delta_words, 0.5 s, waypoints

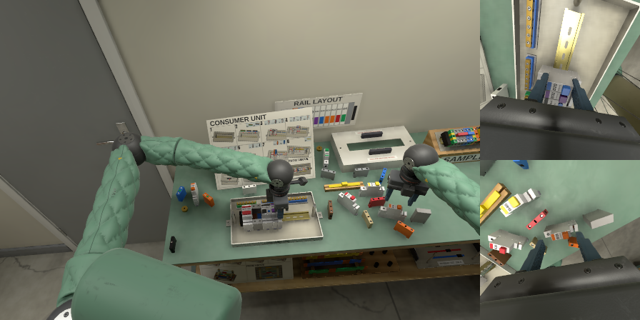R 466 882 581, 0 100 0, 94 0 -35, 61. L 56 923 592, 0 100 0, 4 0 -100, 44. Camera 992, -7 73 68, 100 10 0

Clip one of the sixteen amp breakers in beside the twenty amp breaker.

R left 1 L left 1 up 7 tipaway 0 open 12
